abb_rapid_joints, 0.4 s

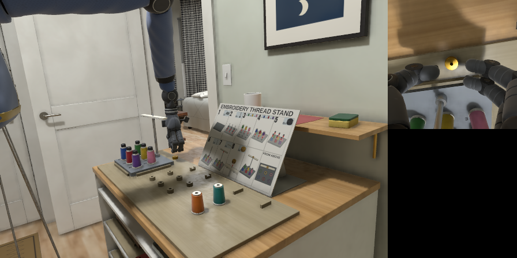R joints 96 3 -129 86 -52 9 -92, 763 79 54, -1 -1 -100, -9 -100 1, 38, tips 0 -32 159, 15 29 160, -15 29 160. Torso joints 827. Camera 344 -1099 422, 40 89 -21, 90 -42 -8
MoveAbsJ [96.2,3.4,-129.1,85.9,-52.1,9.1,-91.7], vmax, fine, tool0;
g_MoveTo 38.4;
Set_thumb [0.0,-31.6,158.9];
Set_index [15.2,29.2,160.4];
Set_middle [-15.2,29.3,160.2];
Set_torso [826.7];

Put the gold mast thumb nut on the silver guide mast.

MoveAbsJ [95.3,3.4,-129.4,85.6,-51.5,8.0,-91.9], vmax, fine, tool0;
g_MoveTo 38.0;
Set_thumb [0.0,-31.3,159.2];
Set_index [15.2,29.3,160.3];
Set_middle [-15.2,29.4,160.2];
